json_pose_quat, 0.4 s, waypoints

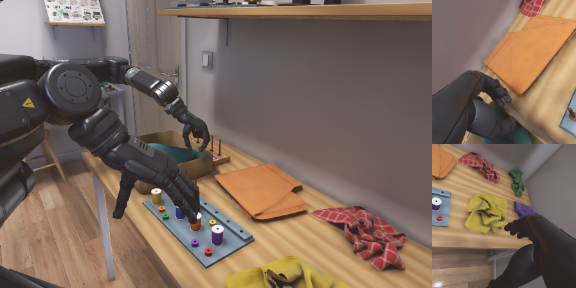R 421 -327 270, 0 0 -100, 100 0 0, 96, tips 15 -12 123, 21 106 124, 4 106 125, -13 107 122, -28 104 102. L 529 235 138, 0 0 -100, -100 3 0, 23, tips 15 -28 124, 24 -66 126, 6 -66 126, -10 -40 66, -22 -39 60. Base. Camera 456 -741 559, 14 91 -38, 99 -14 3
{"right": {"position": [0.421, -0.327, 0.270], "rotation": [0.001, -0.707, -0.707, 0.001], "gripper": 0.096, "thumb": [0.015, -0.012, 0.123], "index": [0.021, 0.106, 0.124], "middle": [0.004, 0.106, 0.125], "ring": [-0.013, 0.107, 0.122], "little": [-0.028, 0.104, 0.102]}, "left": {"position": [0.529, 0.235, 0.138], "rotation": [0.001, -0.696, 0.718, 0.001], "gripper": 0.023, "thumb": [0.015, -0.028, 0.124], "index": [0.024, -0.066, 0.126], "middle": [0.006, -0.066, 0.126], "ring": [-0.010, -0.040, 0.066], "little": [-0.022, -0.039, 0.060]}, "base": [0.000, 0.000, 0.000]}

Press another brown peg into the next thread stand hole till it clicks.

{"right": {"position": [0.422, -0.328, 0.270]}, "left": {"position": [0.518, 0.102, 0.123], "rotation": [0.000, -0.700, 0.714, -0.002], "ring": [-0.010, -0.041, 0.065], "little": [-0.021, -0.039, 0.059]}}
